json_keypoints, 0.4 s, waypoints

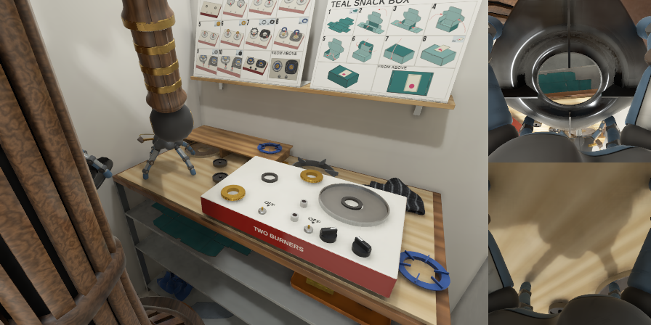R 570 -16 818, 0 0 -100, 89 -46 0, 195, tips 0 -137 159, 138 0 162, 0 139 161, -138 0 162. L 219 166 944, 14 -10 -98, -17 98 -13, 195, tips 0 126 167, 127 0 167, 0 -127 167, -127 0 167. Base. Camera -374 -473 1362, 88 11 -47, 12 -99 -1
{"right": {"points": [569.4, -16.3, 938.0, 474.2, 33.3, 817.8, 665.9, -64.8, 818.3], "thumb": [0.0, -136.5, 158.9], "index": [138.3, -0.1, 161.6], "middle": [0.2, 139.5, 160.8], "ring": [-138.1, 0.0, 162.0]}, "left": {"points": [202.4, 178.5, 1062.4, 201.0, 271.6, 930.8, 237.6, 61.0, 957.8], "thumb": [0.0, 126.4, 167.2], "index": [126.6, 0.3, 167.4], "middle": [0.0, -126.8, 167.5], "ring": [-126.8, 0.2, 167.4]}, "base": [0.0, 0.0, 0.000]}

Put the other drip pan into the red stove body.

{"right": {"points": [522.0, -3.9, 937.5, 426.3, 45.2, 817.3, 618.4, -52.2, 817.6], "thumb": [0.0, -136.7, 159.1], "index": [137.9, -0.1, 161.7], "middle": [0.2, 137.9, 161.8], "ring": [-137.8, 0.0, 161.7]}, "left": {"points": [202.4, 178.8, 1063.3, 201.0, 271.8, 931.6, 237.5, 61.3, 958.8], "thumb": [-6.0, 84.4, 178.2], "index": [60.1, -0.6, 180.4], "middle": [1.0, -60.8, 179.5], "ring": [-64.3, -0.8, 179.5]}}
